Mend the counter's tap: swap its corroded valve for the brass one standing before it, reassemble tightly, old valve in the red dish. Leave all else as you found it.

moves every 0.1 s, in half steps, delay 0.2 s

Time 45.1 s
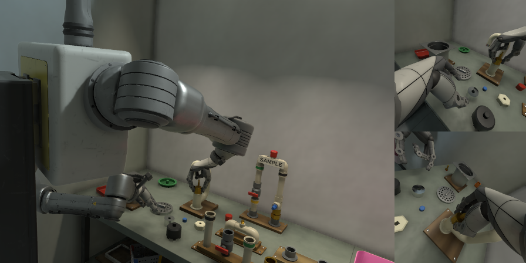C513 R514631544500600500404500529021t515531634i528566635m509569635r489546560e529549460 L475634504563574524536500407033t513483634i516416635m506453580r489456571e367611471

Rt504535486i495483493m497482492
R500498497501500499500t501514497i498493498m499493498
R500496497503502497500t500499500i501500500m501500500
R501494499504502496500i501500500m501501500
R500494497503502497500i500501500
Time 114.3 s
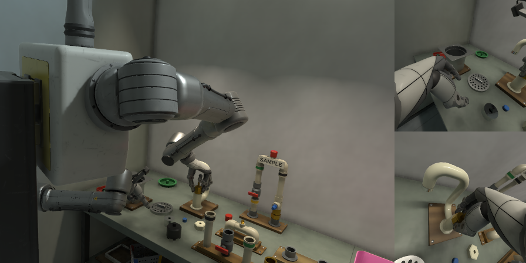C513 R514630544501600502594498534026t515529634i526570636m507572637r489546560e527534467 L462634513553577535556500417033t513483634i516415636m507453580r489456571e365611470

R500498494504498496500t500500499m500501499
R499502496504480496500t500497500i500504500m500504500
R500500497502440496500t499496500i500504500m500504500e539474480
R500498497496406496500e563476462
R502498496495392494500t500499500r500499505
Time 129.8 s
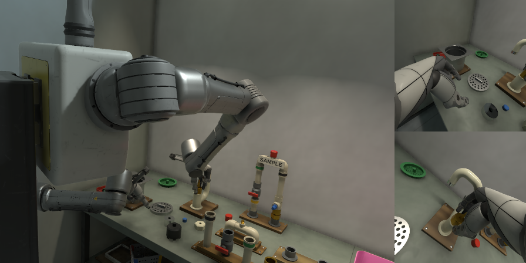C513 R514630544505600506517493598035t514524634i526576635m506575635r489544570e541523459 L462634512553577535556500417033t513483634i516415636m507453580r489456571e365610470

R503500494496390496500
R503498494494390497500
R500498494494390497500
R499500496496392496500
R499498496496410496500
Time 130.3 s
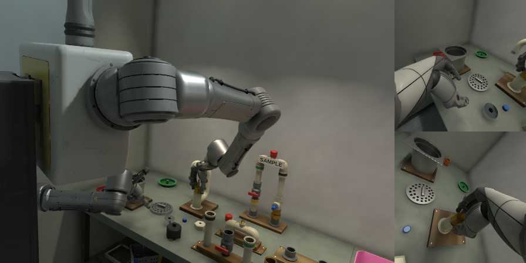C513 R514630544504600506431499572034t514525634i526576635m507576635r489544571e542532456 L462634512553577535556500417033t513483634i516415636m507453580r489456571e365610470

R497494497496450498500
hold
R497498494500498500500
hold
hold
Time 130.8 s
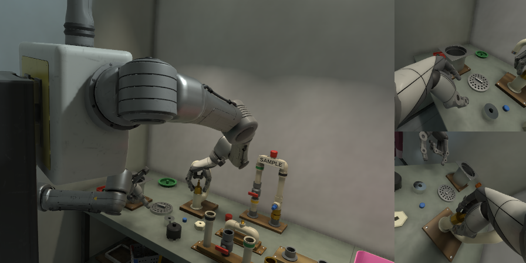C513 R514630544504600506404502529034t514525634i526576635m507576635r489544571e532539462 L462634513553577535556500417033t513483634i516415636m507453580r489456571e365610470

R499496499499500501500t500502500i500498500m500497500
R499498499496502504500t501504500i500496500m500495500
R500498497496504504500i500496500m500495500e489528503
R500498497494502503500t500500501i500495500m500495500e483528500
R500500494494502503500t500498500i500495500m500495500e482526504
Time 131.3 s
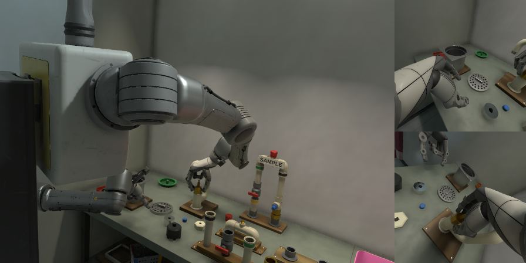C513 R514631544502600504404501529029t515527634i526573635m507572635r489544571e531542462 L462634513553577535556500417033t513483634i516415636m507453580r489456571e365610470

R500500494494508503500t500501500i500499500m500499500e492516500
R502502496496536501500t502518496i499493498m500492497r500500499e536488477
R502500496500566500500t504535488i498486495m499485493r500500497
R502494496503584500500t505544480i497479492m499478489
R502494496503598500500t505542480r500500497
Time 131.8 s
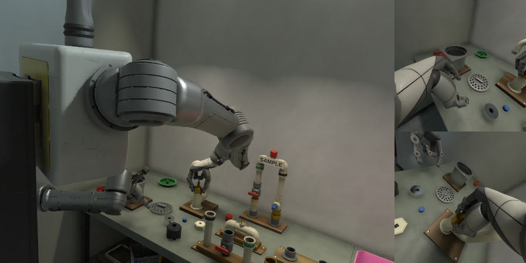C513 R514631544500600499412501547024t515529634i526569635m507569635r489544570e537540458 L462634513553577535556500417033t513483634i516415636m507453580r489456571e365611470

R500494497501586501500t505542480i496478491m499476488r500500497
R500494497501546501500t505542480r500500497
Rt505542480r500500497
Rt505542479r500501497
Rt505543479r500501497
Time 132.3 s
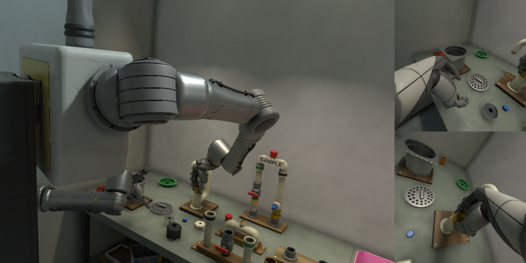C513 R514631544499600500456500590022t515531634i526568635m508570635r489544565e544529455 L462634513553577535556500417033t513483634i516415636m507453580r489456571e365611470

Rt505542480m497475488
R500494497500506500500t505542480r500501498
R497494497500542500500t505540481i497479492m496476488
R494494497500586500500t503533487i497483495m495480491r500501498
R494494500500608500500t504537484i496482493m496478489r500501499e426418564
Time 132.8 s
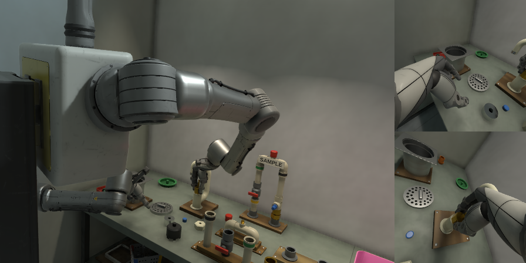C513 R514631544499600500462500592022t515531634i526568635m511570635r489545561e543526456 L462634513553577535556500417033t513483634i516415636m507453580r489456571e365611470

R499494499500608497500t505541481i496481492m498476488e431452555
R500494494499572496500t506544479m498476488
R502494493t506544479
R504496496500508497500t505543479i495481492
Rt505542479m505480490
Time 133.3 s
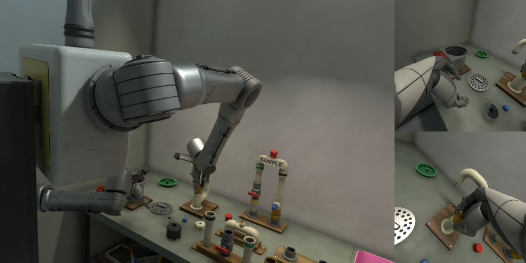C513 R514631544499600500536500593019t515531634i528566635m502567635r489546560e532515466 L462634513553577535556500417033t513483634i516415636m507453580r489456571e365611470

R503494497500510500500t505542479
R501494501500546500500t505542480i494479492e491520505
R499494501501584499500t504541480i493479491m501478489e491552503
R497496497500568500500t505543479m499479489
R496496498497530500500t505544479e493520501
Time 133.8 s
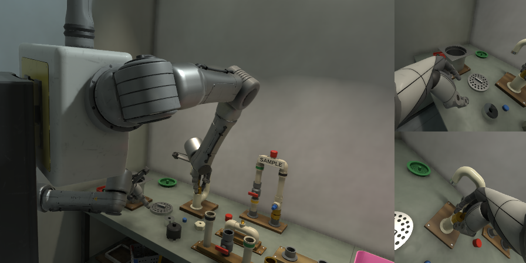C513 R515631544500600500555500583020t515530634i529567635m507567635r489546560e531520466 L462634512553577535556500417033t513483634i516415636m507453580r489456571e365610470

R496496498499510499500t505544479m498479489
Rt505543479i493477490m502487493
Rt505543479i493476490
R494496503t503536485i494480492m501489495
R494494503501500501500t501514496i498492498m501496498
